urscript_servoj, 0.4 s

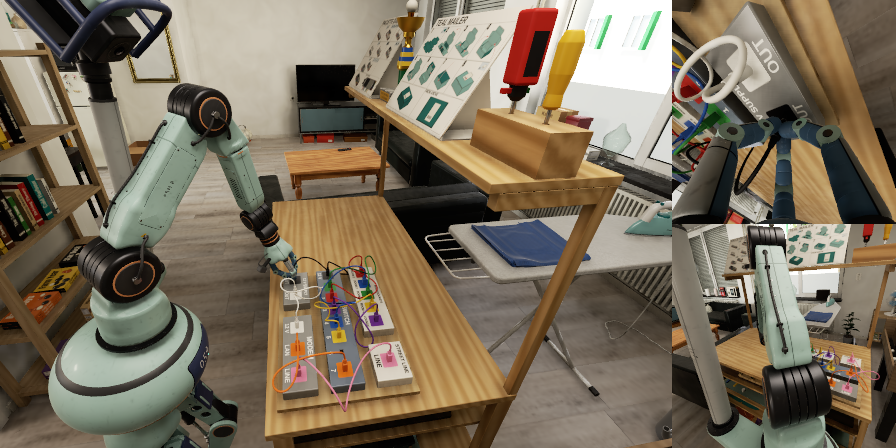R joints -45 32 130 -89 19 14, 341 260 891, 36 -2 -93, -42 89 -18, 2, tips 0 -12 145, 2 1 140, -11 6 145. Torso joints 316. Base. Camera 358 -597 1580, 13 86 -50, 99 -15 0
servoj([-0.7908, 0.5539, 2.2700, -1.5504, 0.3275, 0.2476])
rq_move(251)
set_thumb([0.000, -0.012, 0.145])
set_index([0.002, 0.001, 0.140])
set_middle([-0.011, 0.006, 0.145])
set_torso([0.316])
set_base([0.000, 0.000, 0.0000])

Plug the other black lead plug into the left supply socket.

servoj([-0.7880, 0.5668, 2.2612, -1.5556, 0.3260, 0.2512])
rq_move(235)
set_thumb([-0.001, 0.010, 0.131])
set_index([-0.010, -0.008, 0.130])
set_middle([0.013, -0.012, 0.126])
